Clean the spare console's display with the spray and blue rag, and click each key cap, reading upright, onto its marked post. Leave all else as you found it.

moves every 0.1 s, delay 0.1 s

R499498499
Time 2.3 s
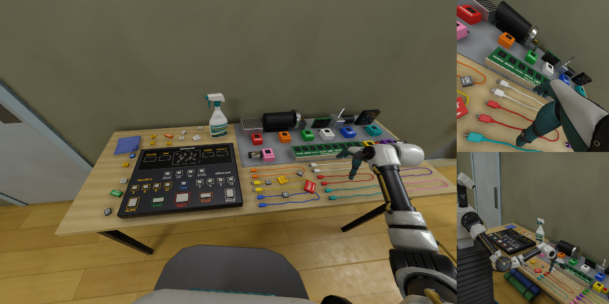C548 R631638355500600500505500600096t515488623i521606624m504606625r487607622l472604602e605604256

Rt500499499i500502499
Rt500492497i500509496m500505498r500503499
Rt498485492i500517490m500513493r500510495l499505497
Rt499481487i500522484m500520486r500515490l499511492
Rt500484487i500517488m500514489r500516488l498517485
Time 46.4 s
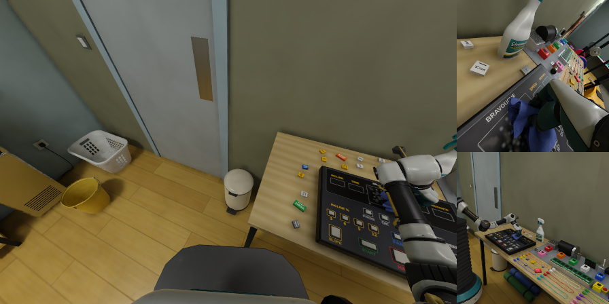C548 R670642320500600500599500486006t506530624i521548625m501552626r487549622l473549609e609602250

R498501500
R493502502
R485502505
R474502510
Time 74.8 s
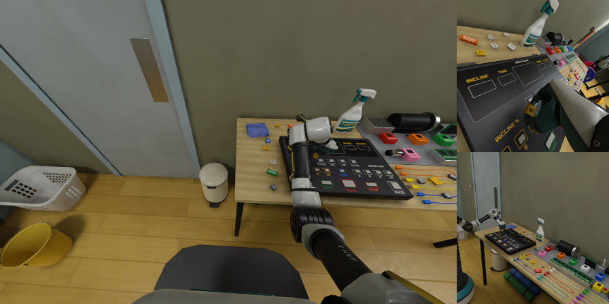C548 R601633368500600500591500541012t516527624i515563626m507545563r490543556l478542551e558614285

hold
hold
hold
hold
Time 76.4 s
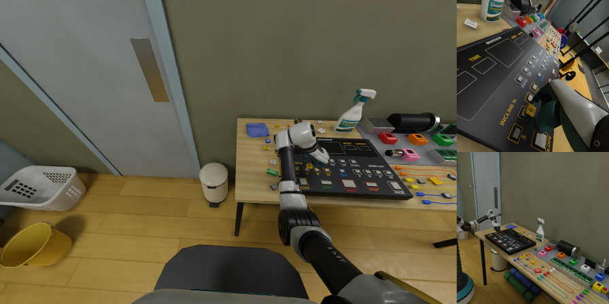C548 R593638357500600500600500495012t516527624i515563626m507545563r490543556l478542551e550616284

R499498499
hold
hold
hold
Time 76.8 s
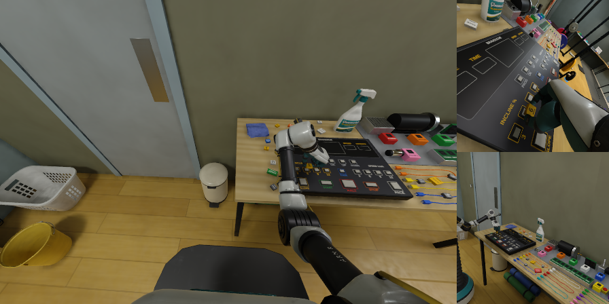C548 R593638357500600500600500495012t515528624i515564626m507545563r490543556l478542551e550616284

hold
hold
R500498499
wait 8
R499507498500500499500
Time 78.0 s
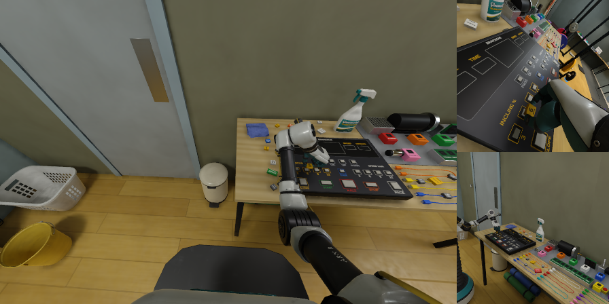C548 R594638357500600500600500495012t515528624i515564626m507545563r490543556l478542551e550616284

R499515498499500498500
R499516498
R499509499
R499505499500500499500
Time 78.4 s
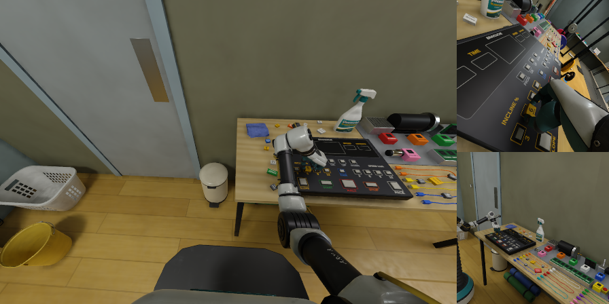C548 R594643357501600499600499495012t515528624i515563626m507545563r490543556l478542551e550617283

R499504499
hold
hold
R499503498
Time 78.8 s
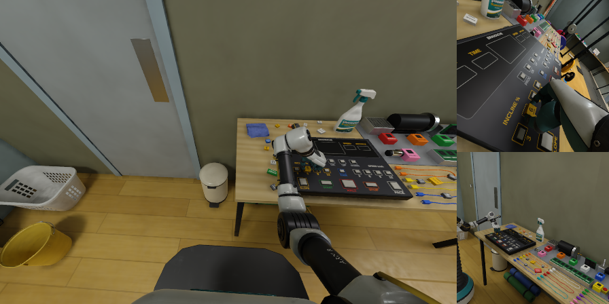C548 R594644357502600499600498495012t515527624i515563626m507545563r490543556l478542551e550617283

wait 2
Rt501506499i501494499
R499500498t499500500i500499500
Rt500498500i500502500
R499498498t500496500i500504500
R499492498t500490500i500513499m500500502r500499502l500499501
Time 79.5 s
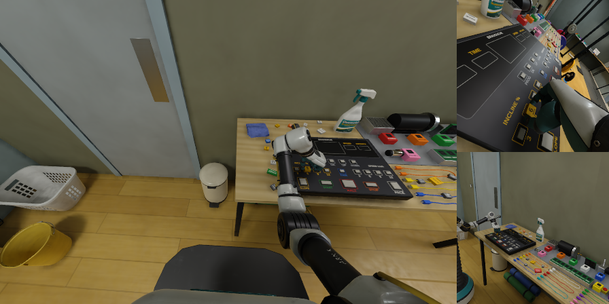C548 R594644357502600499600498495014t515526624i515565626m507545563r490543556l478542551e550617283

R500485498t500476499i500523499m500497504r501496504l500500503
R505483498500500499500t500483500i500518500m500498508r500499505l500499503
R511486497500500497500t500492500m500499507r500499503l501498506
R512492497i500502500m500501506r500501505
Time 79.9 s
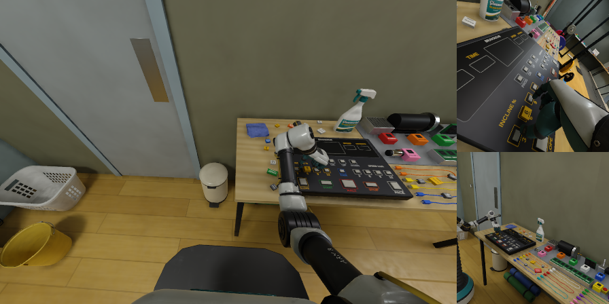C548 R595640356503600499600497495044t515506624i515586626m507542569r490541560l478541554e550616283

R510495498501500498500l500500503
R508497498501500498500m500501502l501500502
R507497498r500500502
R507496498500500498500
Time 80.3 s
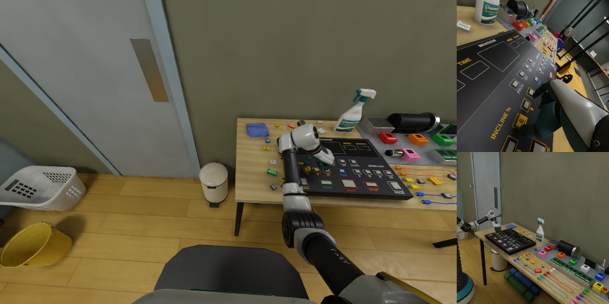C548 R599639356506600499600494495044t515507624i515587625m507544574r490541564l479539559e553616283

R508496498500500498500r500499501
R508497497500500498500r500499501
R507499497500500498500
R504504498
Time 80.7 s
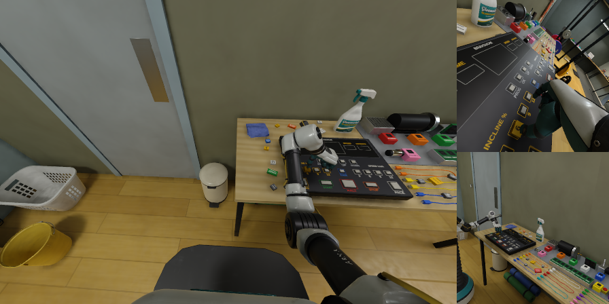C548 R603638355508600499600492495044t515507624i515587625m507544574r490540566l479539559e555616283

R501511499
R499517499
R499518499
R499519498
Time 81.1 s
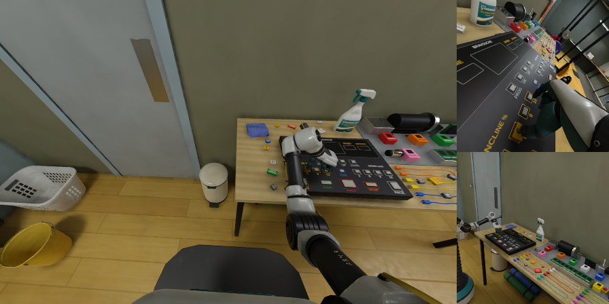C548 R605641356509600501599491495044t514506624i515587625m507544574r490540566l479539559e556617283

hold
hold
hold
hold
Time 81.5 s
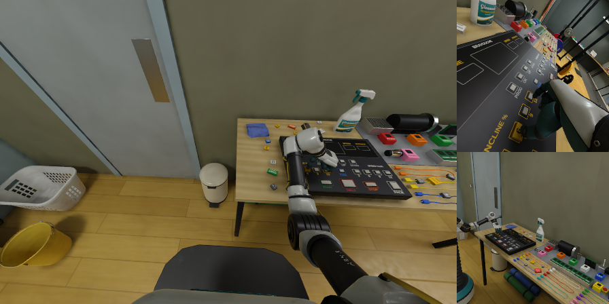C548 R605641357507600502600494495044t514506624i515587625m507544574r490540566l479539559e558617283

R497513498
R497507498t502502501
R498497499
R497488499498498496500t501501501
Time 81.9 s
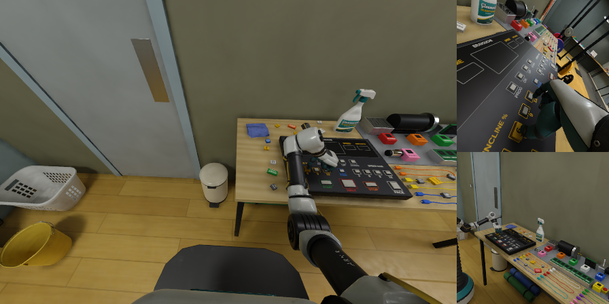C548 R605641356506600501600494495044t515507624i515587625m507544574r490540566l479539559e557617283

R492486500499490497500
R486489500500480498500t499500500
R480495500499470499500
R476497501498463500500
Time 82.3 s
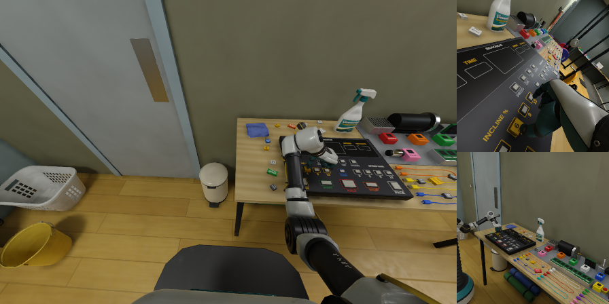C548 R601638355509600500599491513043t515507625i515587625m507544574r490540566l479539559e555619280

R474498502498459500500
R474499502499458500500
R474499502499457500500
R475498502498458501500
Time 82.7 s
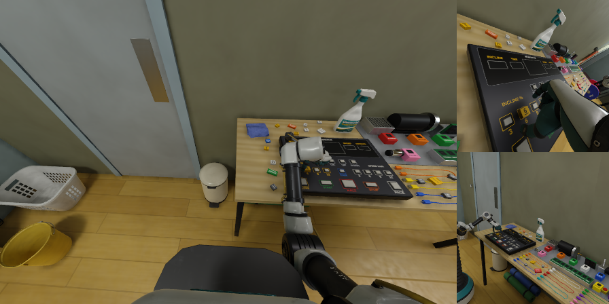C548 R591638357508600502577493564043t515507625i515587625m507544574r490540566l479539559e552624270

R475498502498458501500
R475499502498458501500
R474499502498458501500
R474498502498458501500
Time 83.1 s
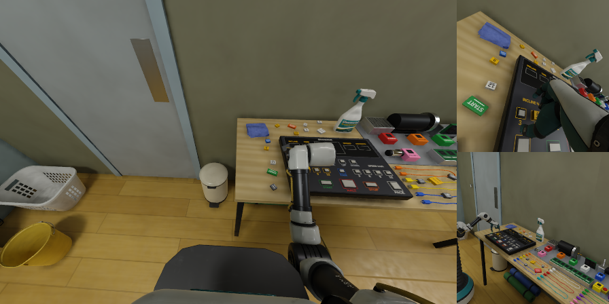C548 R581638358506600503529495596043t515507625i515587625m507544574r490540566l479539559e555627265

R474498502498458501500
R475498503498458501500
R475499502498458501500
R474499503498458501500
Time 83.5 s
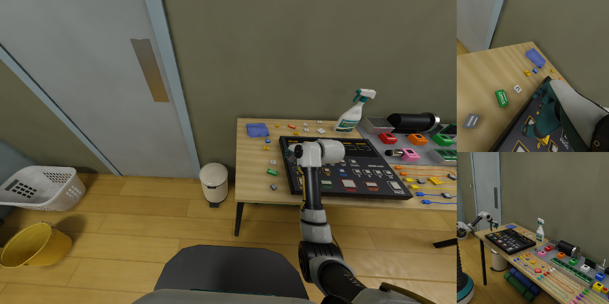C548 R571638359503600503472498596043t515507625i515587625m507544574r490540566l479539559e562625266

R474499502498458501500
R475499503498458501500
R476505502498459501500
R478514502498463501500
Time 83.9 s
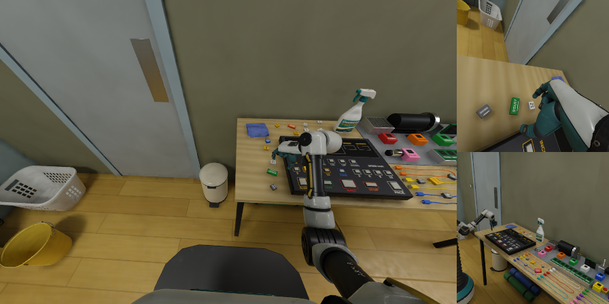C548 R561638360501600502424500565043t515507625i515587625m507544574r490540566l479539559e565621273

R485522501498476501500
R493525500499490500500
R498520499
R499511498
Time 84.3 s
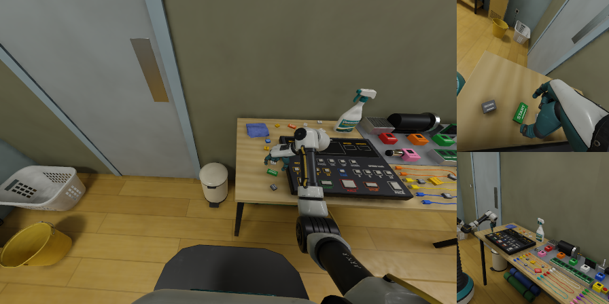C548 R556647361501600500409501541043t515507625i515587625m507544574r490540566l479539559e562617280

R499503499
hold
hold
hold
hold
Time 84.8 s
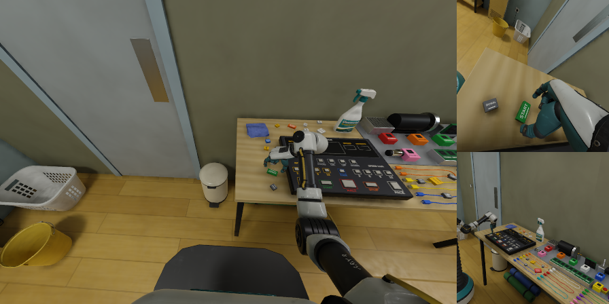C548 R556650361501600500409501542043t515507625i515587625m507544574r490540566l479539559e562618279

R498507499500499500500t500503500i500495500
R497516499500499501500
R497519499500499501500t500503500i500495500
R498513499t500503500i500495500
R498506499t500503500i500495500
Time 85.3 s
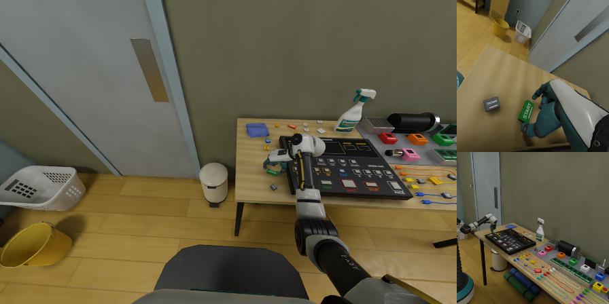C548 R556655361500600500409500541038t515510625i515582625m507544574r490540566l479539559e561618279

Rt500503500i500495500
R499499499t500503500i500495500
Rt500504500i500495500
Rt500501500i500499500
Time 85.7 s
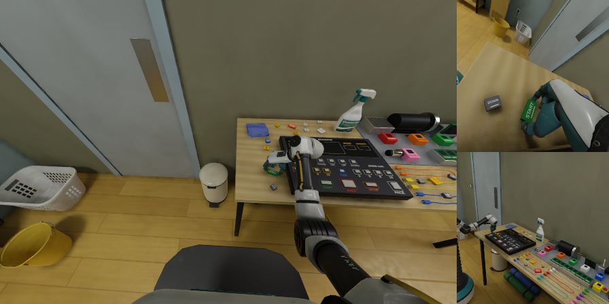C548 R556657361500600500409500541031t515514624i515575625m507544573r490540565l479539559e561619278

Rt501505499i501495499m500500499r500500499
Rt501510499i501491498m500500497r500500497l500500498
Rt501512499i501489498
R499495499m500500497r500500497l501500497
R499489499t500513498i501488498m500500497r500500497
R499477499m500500497r500500497l501501498
R501465499500502500500m500500497r500500497l500500498
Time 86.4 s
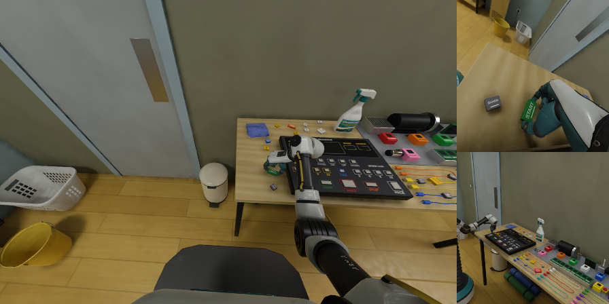C548 R556655361500600500409500541030t515514624i515574625m507544570r490540562l479539556e561619278

R506456497500510500500
R513456494500521500500t501512499m500500497r500501497l500500498
R521471490500532500500
R526488488500539500500m500500497l500501498
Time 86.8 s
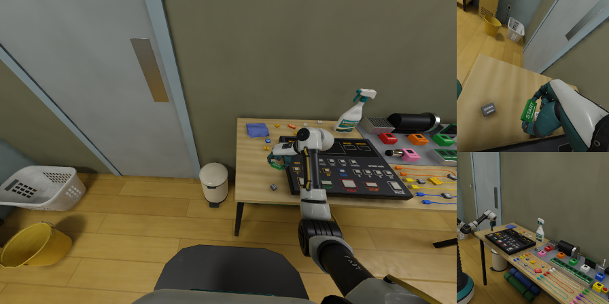C548 R558640360500600500415500553030t515515624i515574625m507544566r491540559l479539554e565618277

R528497487500543500500m500501498r499501498
R528499487500544500500
R527499488500543500500
R527499488499543500500r500502499l500501499
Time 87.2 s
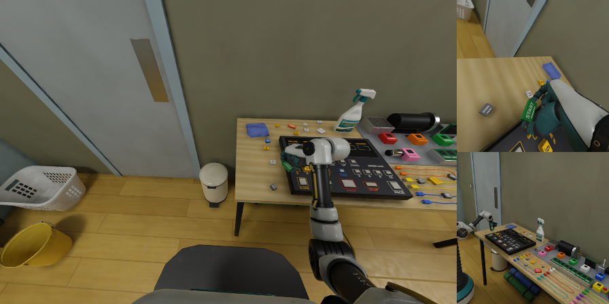C548 R569638356500600500456499590030t515514624i515574625m507545563r490542557l479540552e569624265

R527499488499544500500
R527499488500544499500
R528499488500544499500
R528499487499543499500
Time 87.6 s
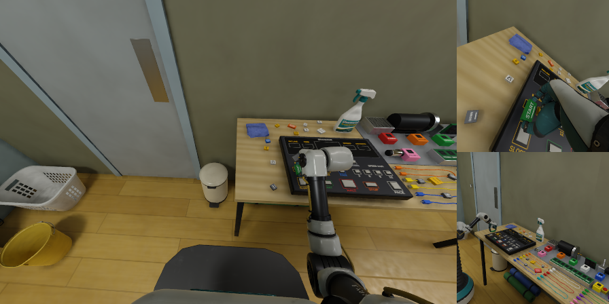C548 R582638350499600501522500598030t515514624i515574625m507545563r490543556l478541551e565628258

R528499487499544500500
R527499488499544500500
R527500489499544499500
R528500488499544499500
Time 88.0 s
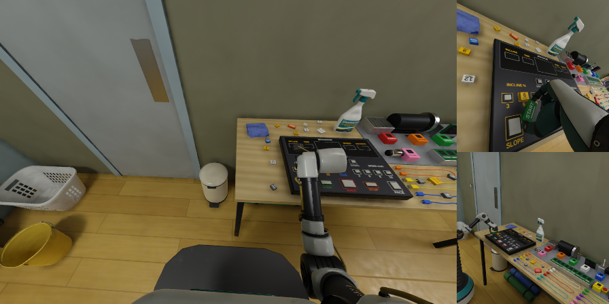C548 R592638346499600501568500573030t515514624i515574625m507545563r490543556l478541551e562628259

R528499488499544500500
R527498488499542500500
R522499490499535499500
R516500492499526499500
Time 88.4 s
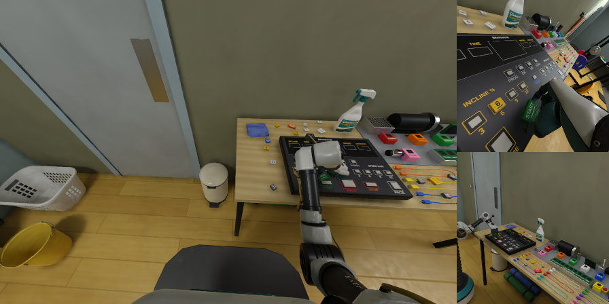C548 R605638341499600501599500517030t515514624i515574625m507545563r490543556l478541551e564624267

R509499495499516500500
R504499497500509500500
hold
hold
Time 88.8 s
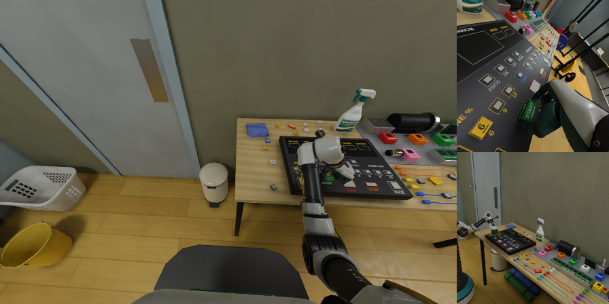C548 R609638339500600500600500495030t515514624i515574625m507545563r490543556l478541551e565623269

hold
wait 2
R500505499499500500500
R500511499
R500512499
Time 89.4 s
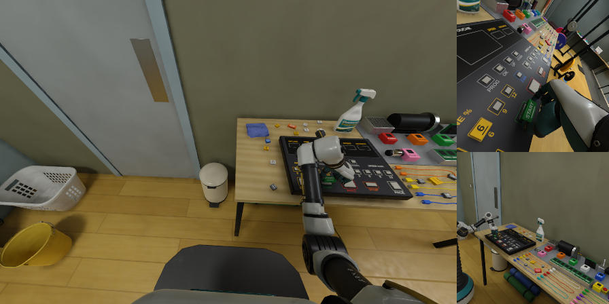C548 R609639339500600500600500495030t515514624i515574625m507545563r490543556l478541551e565623269

R500508500
R499505500
R499503499
R499501499
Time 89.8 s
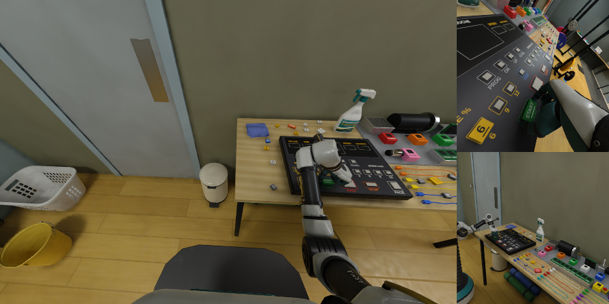C548 R609644339500600499600500495030t515514624i515574625m507545563r490543556l478541551e565624268

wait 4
Rt500506499i500494499
R499498500t500501500i500500501
R499497500t500498500i500502500
R499495499t500496500i500504500
R499490499t500493500i500510500m500499503r500499502l500499501
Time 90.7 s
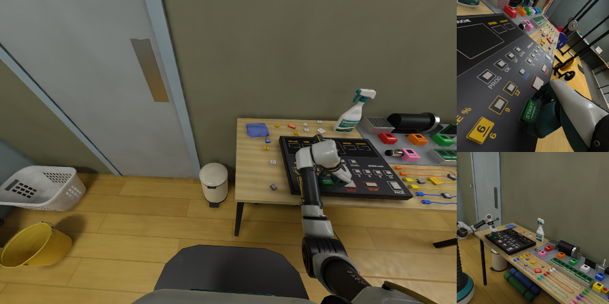C548 R609644339500600499600500495033t515513624i515576626m507545563r490543556l478541551e565624268

R500485499t500495500m500499506r500496504l501497503
R505484498500500498500t500498500m500500506r500499505l501498505
R511488497500500496500m500500506r500499503
R520492496500500494500t500501500m500500505r500501504l500500502
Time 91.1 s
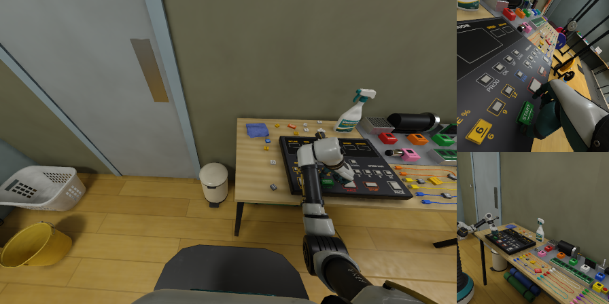C548 R611639339501600499600499495043t515507624i515585626m507544569r490541560l479539555e567623269

R524496495500500493500r500501503l500500502
R518503496m500500502r500501503
R507511497r500500502l500500502
R500516499500500499500
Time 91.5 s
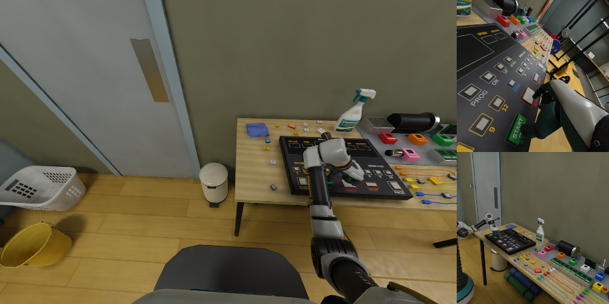C548 R618639338508600499600492495042t515508624i515586626m507544573r490542564l478539557e571622267

R498518499r500499501l501500502
R498519499
Rt502500501r500499501
R499517499
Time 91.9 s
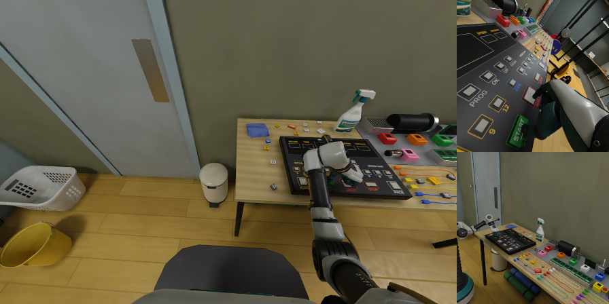C548 R620641339508600501600492495041t514509624i515586626m507544574r490541565l479539559e573623267

hold
Rt502500501
R498514499t502505501i501490500
R498510499i500490500
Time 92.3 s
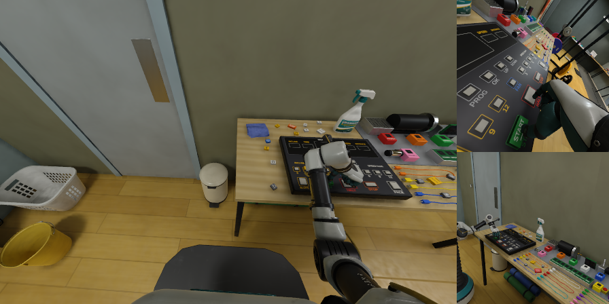C548 R620641339506600501600494495041t514508624i515585626m507544574r490540566l479539560e573622267

R498502499i500496500
R499492499t501505500i500497499
R505487501498497498500i500498500
R514487506499491499500t500504500
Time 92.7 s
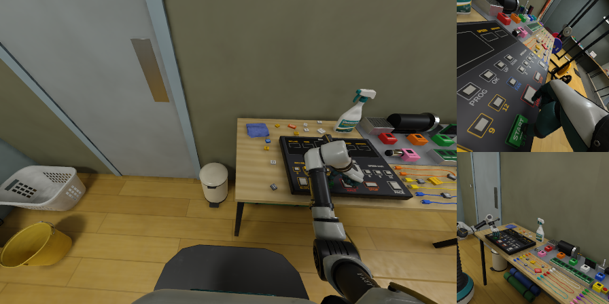C548 R619640338507600500600493495034t515512625i515577625m507544574r490540566l479539560e572622266

R525492509500484501500t500504500
R536496513500478502500i500496500
R543498515499475503500t501510499i501490498m500500498r500500498l500501498
R545498516499474504500t500502500i500501500m500500501r499500500l499500500
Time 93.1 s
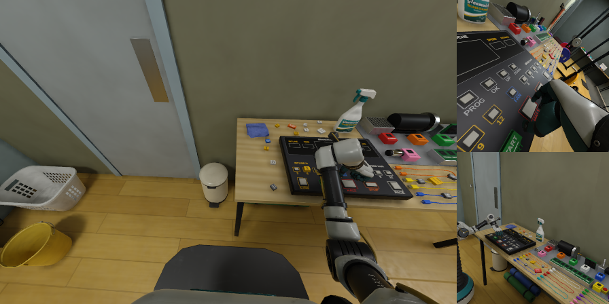C548 R628638341506600500599494515028t515517624i515574626m507544574r490540566l479539560e581619265

R541498515500476504500r500500501l500500501
R533497512501480503500l500500501
R521497508501487502500
hold
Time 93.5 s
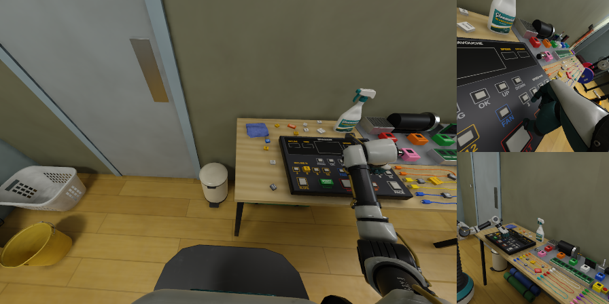C548 R644638347501600499589500546025t515519624i515575626m507544575r490540566l479539560e595611263

R501497500500498500500
hold
hold
hold
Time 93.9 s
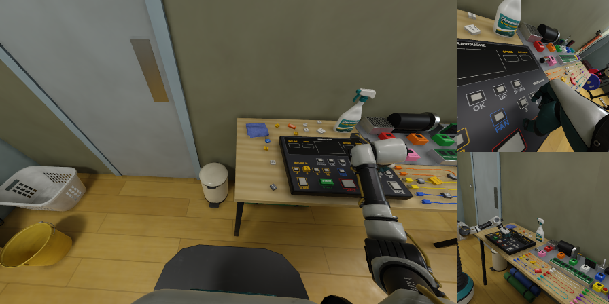C548 R647638348500600499586501551026t515519624i515575626m507544575r490540566l479539560e597609263

B499498503
B499494507
B498489513
B497485518
